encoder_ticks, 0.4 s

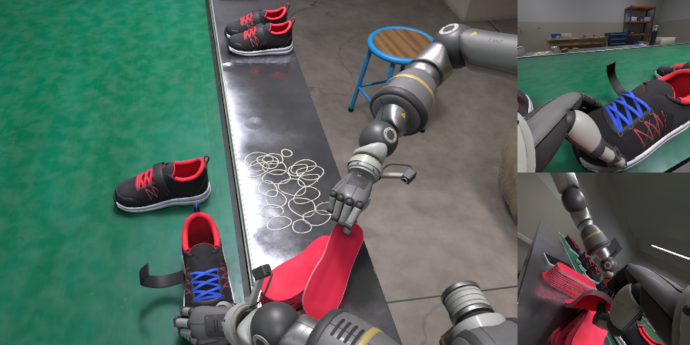R joints 44 71 -48 123 -69 9 128, 546 -145 100, 36 49 -80, 46 65 60, 1, tips 13 26 91, 16 41 92, 6 38 53, -8 35 48, -18 35 43. L joints 92 10 -92 52 68 -23 64, 800 -75 25, 0 -62 -78, -100 0 0, 75, tips 13 5 105, 18 -83 106, 4 -84 106, -11 -87 103, -23 -81 89. Torso joints 181. Camera 773 378 788, -10 -71 -70, -99 14 0
2545,2857,1498,3450,1265,2153,3499,1,13,26,91,16,41,92,6,38,53,-8,35,48,-18,35,43,3092,2167,1000,2642,2824,1789,2778,75,13,5,105,18,-83,106,4,-84,106,-11,-87,103,-23,-81,89,181

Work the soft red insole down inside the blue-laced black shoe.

2848,2898,1158,3486,1209,2006,3619,0,15,34,86,19,30,84,6,38,53,-8,35,48,-18,36,43,3093,2167,1000,2643,2822,1788,2780,61,11,-35,103,17,-60,107,3,-72,106,-10,-84,104,-23,-79,90,180
